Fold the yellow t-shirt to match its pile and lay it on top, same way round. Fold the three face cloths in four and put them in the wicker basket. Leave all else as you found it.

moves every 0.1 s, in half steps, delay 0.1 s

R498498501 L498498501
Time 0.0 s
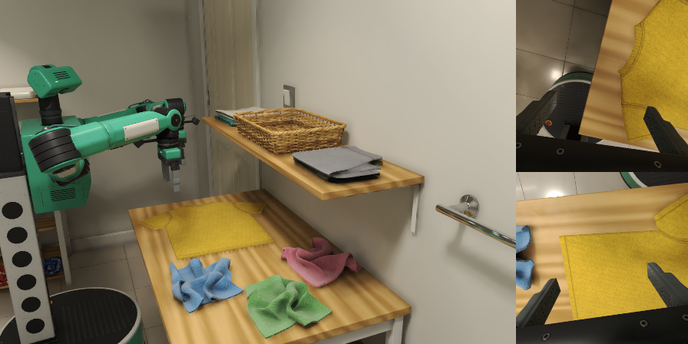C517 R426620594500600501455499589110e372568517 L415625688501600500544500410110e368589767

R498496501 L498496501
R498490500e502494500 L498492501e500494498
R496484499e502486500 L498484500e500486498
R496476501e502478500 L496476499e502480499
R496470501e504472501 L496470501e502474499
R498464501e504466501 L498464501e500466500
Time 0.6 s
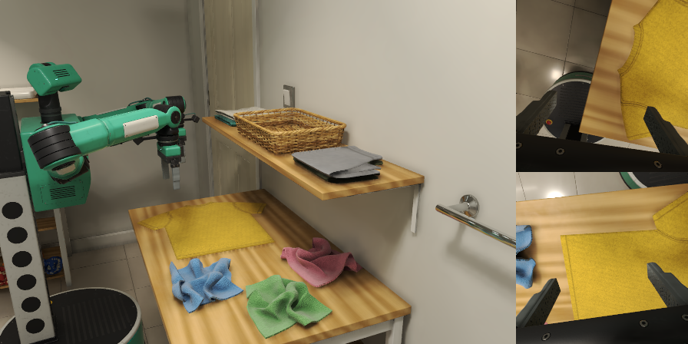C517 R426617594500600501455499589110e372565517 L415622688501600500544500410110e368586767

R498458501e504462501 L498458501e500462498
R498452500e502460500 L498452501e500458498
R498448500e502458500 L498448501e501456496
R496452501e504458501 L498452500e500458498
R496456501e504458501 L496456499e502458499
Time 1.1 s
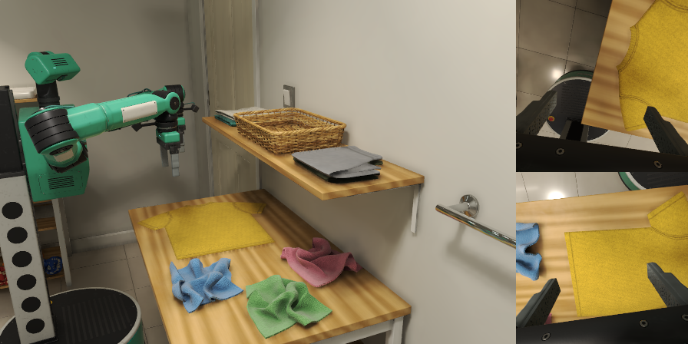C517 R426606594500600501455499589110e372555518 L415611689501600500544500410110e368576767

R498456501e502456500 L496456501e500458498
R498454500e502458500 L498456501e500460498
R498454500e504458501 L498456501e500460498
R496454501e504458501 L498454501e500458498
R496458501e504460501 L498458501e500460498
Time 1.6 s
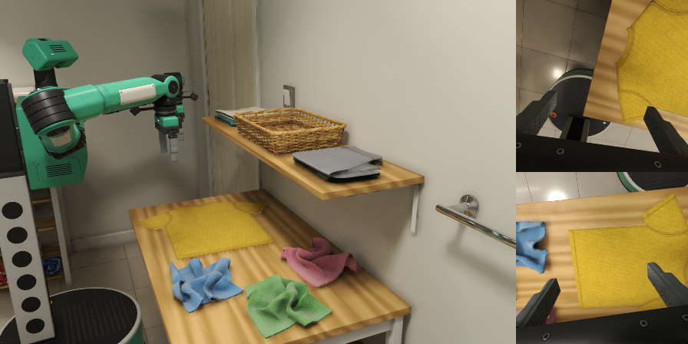C517 R426594594500600501455499589110e372543518 L415599688501600500544500410110e368564767

R498460501e504460501 L498460501e500462498
R498458501e504460501 L496458501e500460498
R498456501e504460501 L496456501e500460498
R496456501e502460500 L496458499e502462499
R496458499e502460500 L498458500e502462499
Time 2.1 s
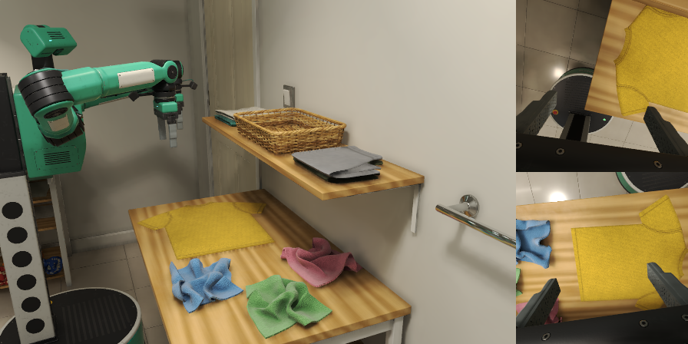C517 R426583594500600501455499589110e372532518 L415588688501600500544500410110e368553767

R496458499e504460501 L498458501e502460499
R498456501e504458501 L498456501e500458498
R498458501e504460501 L496460501e500460498
R496460501e504462501 L496460501e500462498
R496460501e504460501 L498460501e502462499
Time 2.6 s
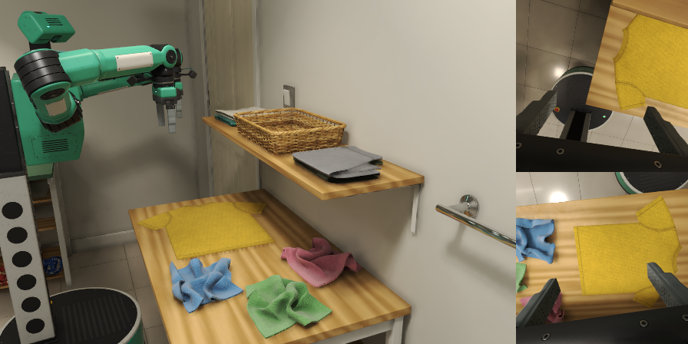C517 R426572594500600501455499589110e372521518 L415577688501600500544500410110e368542767

R496456501e504458501 L498456501e502460499
R498452500e504456501 L498452501e500456498
R498454500e504456501 L496454501e500458498
R496456501e504456501 L496456501e500458498
R496454501e504456501 L496454501e500458498
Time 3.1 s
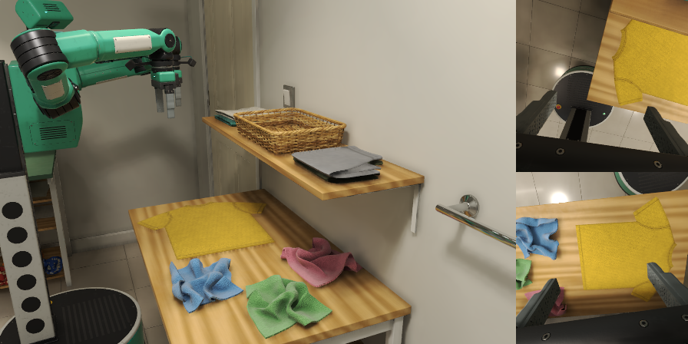C517 R426561594500600501455499589110e372510518 L415566688501600500544500410110e368531767

R496452501e504456501 L498454501e500456498
R496452501e504456501 L498452500e501456496
R496454501e504456501 L498454501e501456496
R498454501e504456501 L496454501e500458498
R498454501e504456501 L496454501e500458498
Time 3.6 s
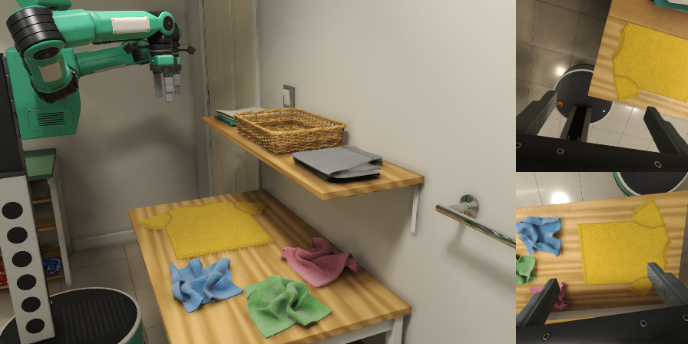C517 R426549594500600501455499589110e372498518 L415554688501600500544500410110e368519767

R496454501e504458501 L496454501e500458498
R496456499e502458500 L496456501e500458498
R496456499e504458501 L498458501e500460498
R496454501e504458501 L498456501e502458499
R496456501e504458501 L496456501e502460499
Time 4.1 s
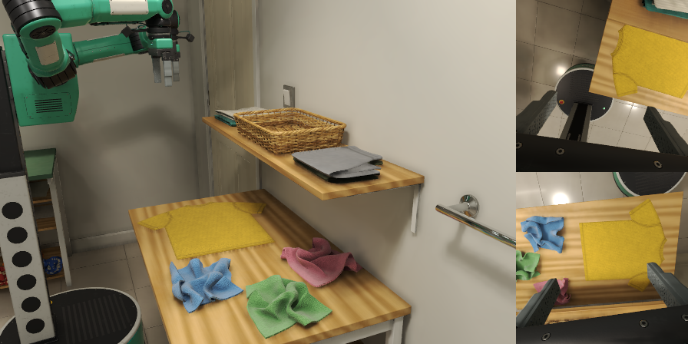C517 R426537594500600501455499589110e371487518 L415543688501600500544500410110e368507767

R498462501e504460501 L496462501e502462499
R498470501e506464501 L496470501e502466499
R496476501e504472501 L498476501e502474499
R496482501e504484501 L498482501e502486499
Re504494501 Le502494499
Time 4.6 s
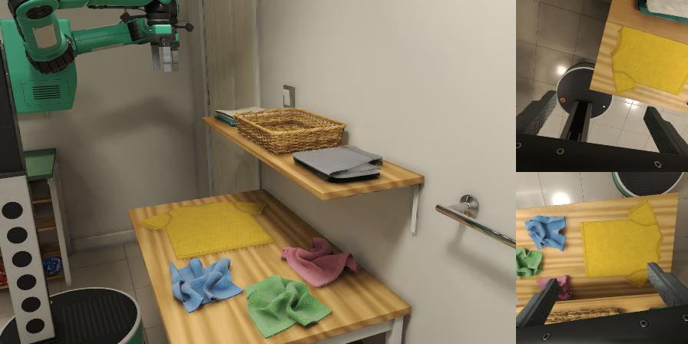C517 R426528594500600501455499589110e372477517 L415534688501600500544500410110e368498767

hold
hold
L496496501
B500497499
B498490498
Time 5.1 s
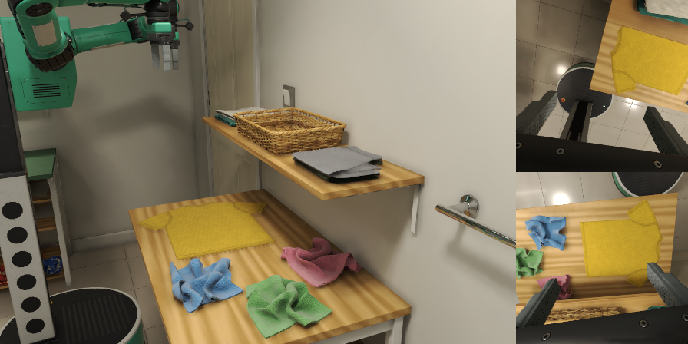C517 R426528594500600501455499589110e372476517 L415533688501600500544500410110e368497767

B496480496
B494471494
B493462492
B492454490
B490447489
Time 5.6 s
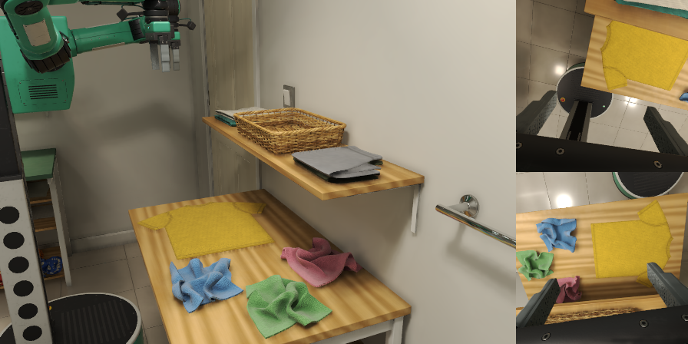C517 R428527578500600501457499590110e372476504 L419533672501600500542500409110e373497754

R499498498 B489443488
B489440488
B489439487
B488439487
B489441487
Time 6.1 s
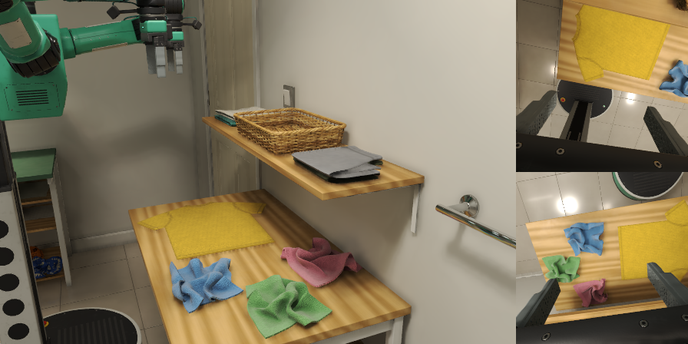C517 R434527540500600501461499592110e374476471 L429533635501600500538500408110e386497721

B490445488
B491450489
B492458491
B494466493
B495474495
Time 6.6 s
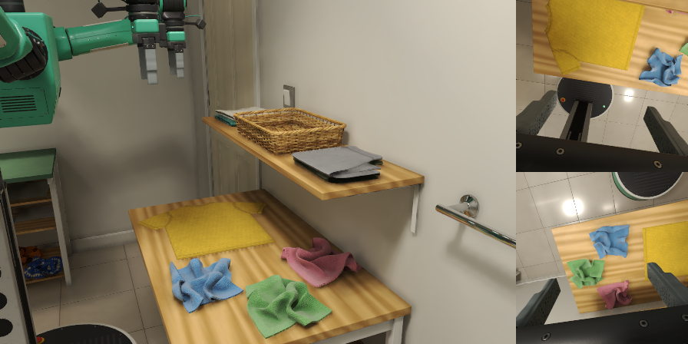C517 R436528508500600501465499594110e374475441 L435533603500600500534500406110e396497690

B497484497
hold
hold
hold
hold
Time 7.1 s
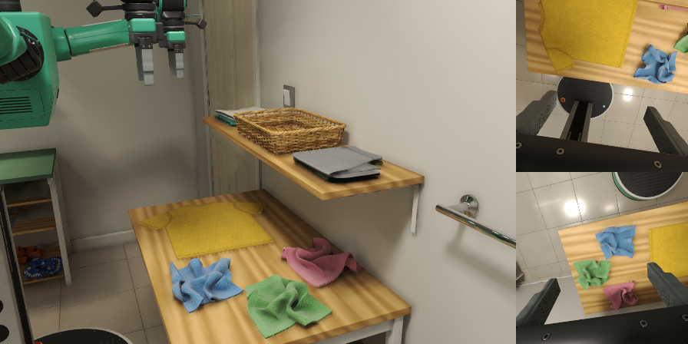C517 R436527503500600501465499594110e374475433 L436533598501600500534500406110e398497682

hold
hold
hold
hold
hold
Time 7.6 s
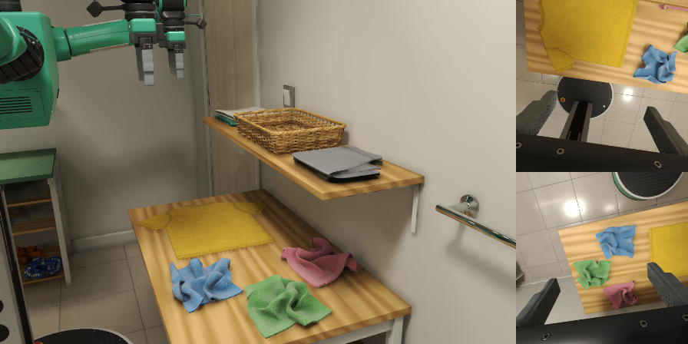C517 R437528502500600501466499594110e374476433 L436533597501600500534500406110e398497681

hold
R498498501 L497498505
R507496506501500496500 L501498521500500498500e490484514
R516494512502500490500 L504496542501502496500e480472530
R524490518505500489500 L507494564501502494500e472476545
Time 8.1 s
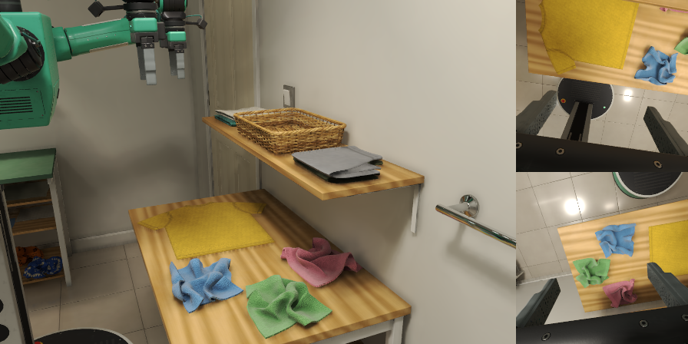C517 R438527503502600501465499594110e374476433 L437533601501600501533500406110e397495683

R529488524505500487500 L508494576501500494500
R535488525504500484500 L511492587502500492500
R537488526504500483500 L514494592502502492500
R541488527507500481500 L513494596504504493500
R543486527507500479500 L514492600504502493500
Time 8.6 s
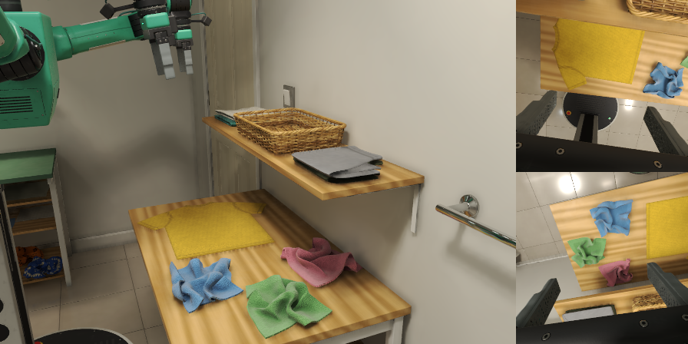C517 R448525509515599506465500594110e379475434 L441532622508600502532499405110e388493697

R543486527507500479500 L514490602502502492500
R540486529507500481500 L514492602502502492500
R540486529507500481500 L514494600504502491500
R541484527507500481500 L514494594504502491500
R535486523506502483500 L512494585502502492500
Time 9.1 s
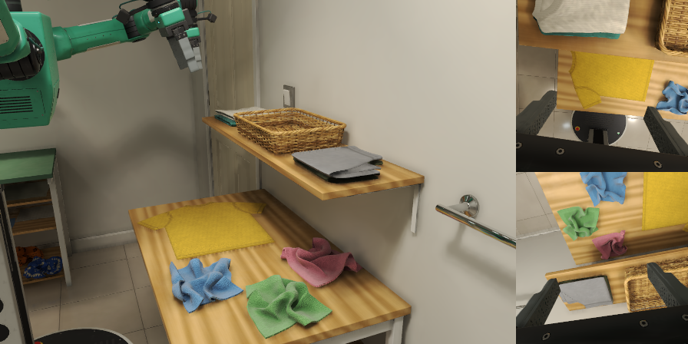C517 R460522516532594512466500594110e383472437 L445530649515599504530500405110e376495712

R530488520506502485500 L510494577501500494500
R526490519505500487500 L508494568503500495500
R521490516503500488500 L507494555
R510494509 L502496532500502498500
R501496504
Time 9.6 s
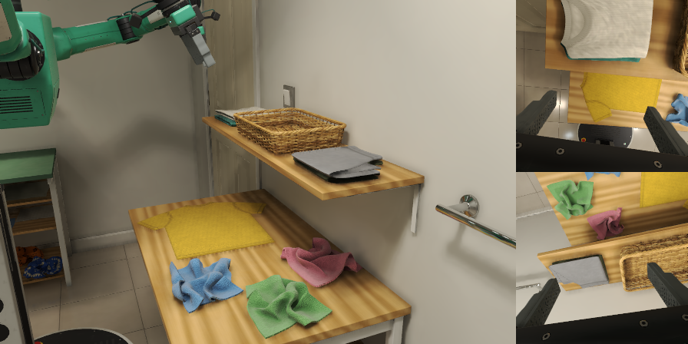C517 R468519521543589515467500594110e386469440 L449529666519598506529500404110e367496720

hold
hold
hold
hold
R494496500 L495498503
hold
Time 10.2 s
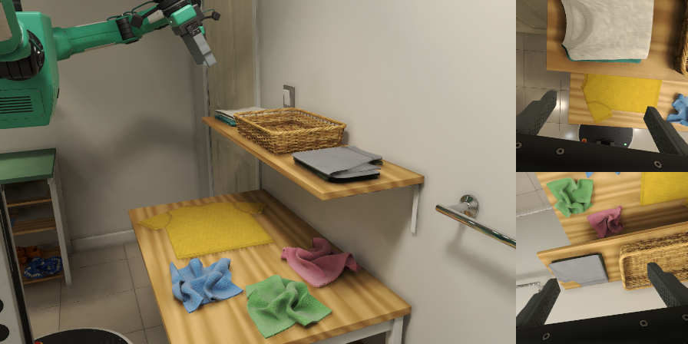C517 R468519521543589515467500594110e386469440 L449529667520598506528500404110e367496720

L494498500
hold
hold
L498498501
R496498501502500500500
R493500504506502501500e500498502
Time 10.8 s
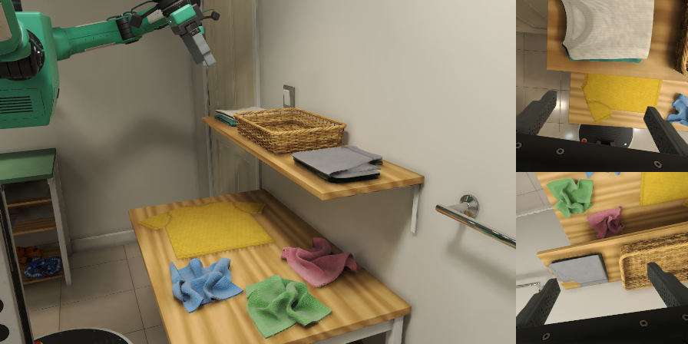C517 R468519521543589515467500594110e386469440 L448529667520598506528500404110e366496721

R489502510514504503500e496500499 Le500494498
R485504519523508508500e497506495
R481506528532512512500e497516489
R479506536542516515500e495524486
R476504546553520519500e492530484
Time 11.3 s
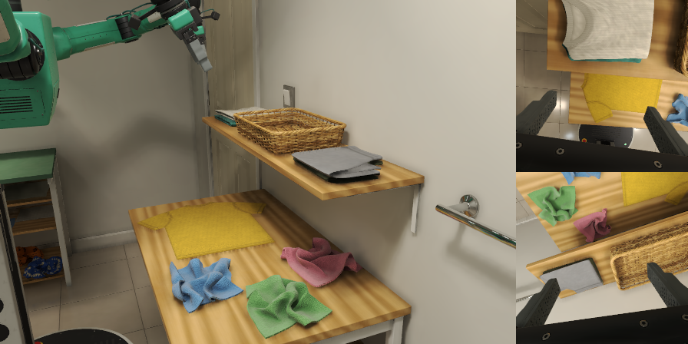C517 R465520525539588527472483595110e384471438 L448528667520598506528500404110e366495721

R472496553562524526500e490536481
R473486559568528531500e494544482
R476476564575532537500e499552481
R480464565582536545500e500560482
R486452565588536553500e504566483
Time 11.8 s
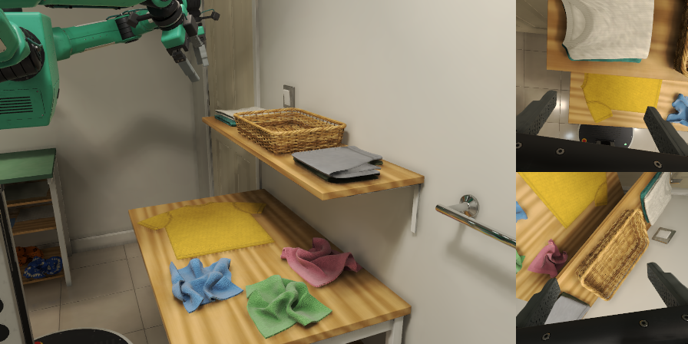C517 R460518539530569566505430571110e381482433 L448529667520598506528500404110e366496721

R494442558592538562500e511570488
R506436549594538571500
R517438537596536579500
R530446530596534588500
R540460522592532595500
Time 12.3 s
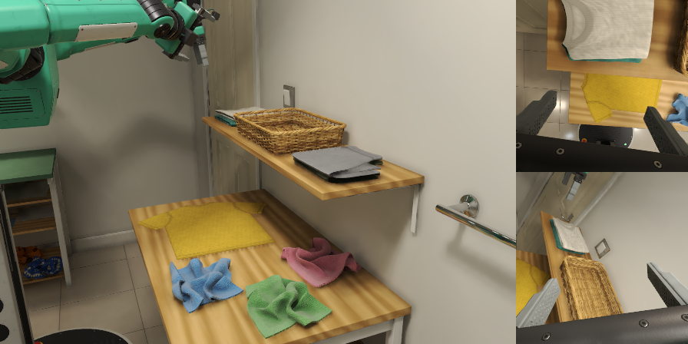C517 R461504553533516593567426489110e383499430 L448529667520598506528500404110e366495721

R547482520588528602500
R548508522582526609500
R544538530575524613500e560556531
R534564539564522617500
R516588551553520616500e566538541
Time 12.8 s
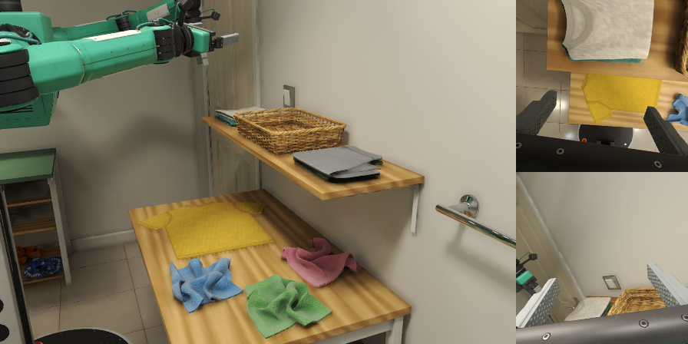C517 R474503559558490581578537449110e396517434 L449529667520598506528500404110e366496721

R495610561541518617500e568532548
R471620565529520614500e570518550
R447628565516520611500e571506555
R424628557501520603500e568500556
R407620541488520596500e564492557
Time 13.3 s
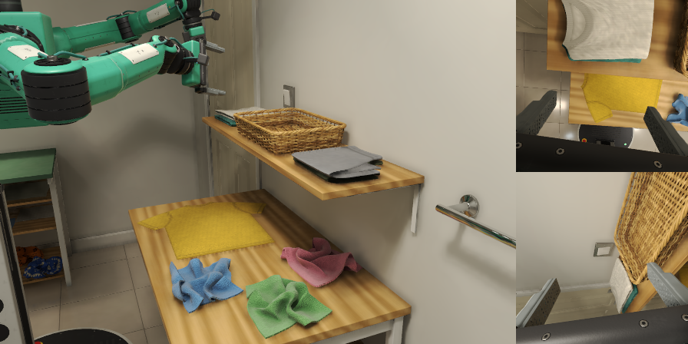C517 R471532575563532571490594467110e413524446 L449529667520598506528500404110e366495721

R393612523478520587500e558486556
R389598505470520577500e554478557
R389582489465520567500e549470551
R395568474459520556500e545468550
R406552462458518545500e538466547
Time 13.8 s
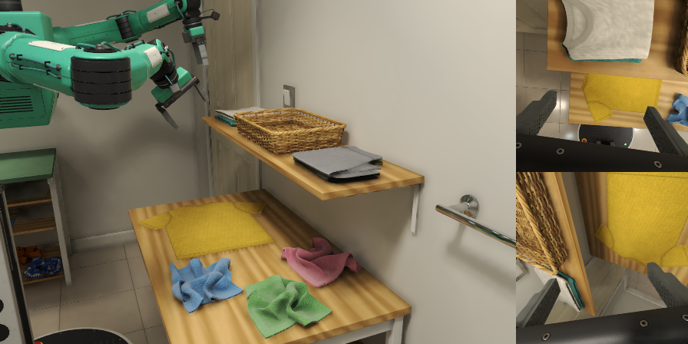C517 R445560580530582549423551462110e427519460 L448529667520598506528500404110e366495721

R418538457458516537500e533468541
R431526454462514530500e526472537
R443516455466512522500e521478530
R456508460471510516500e517480525 Le502500499
R467504469477508511500e513484522
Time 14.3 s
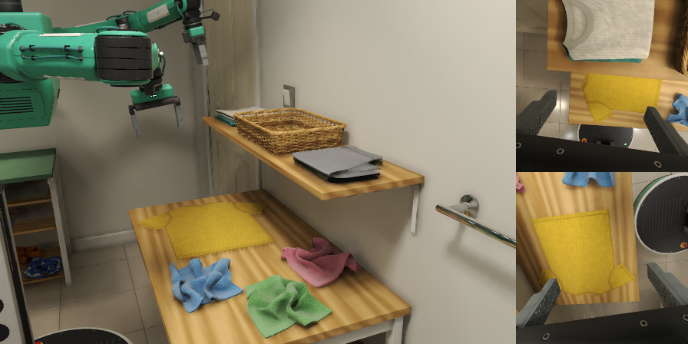C517 R424571569505599513407510463110e435511469 L448529667520598506528500404110e366495721

R479500478484504506500e508488516
R488500489491502504500
hold
hold
hold
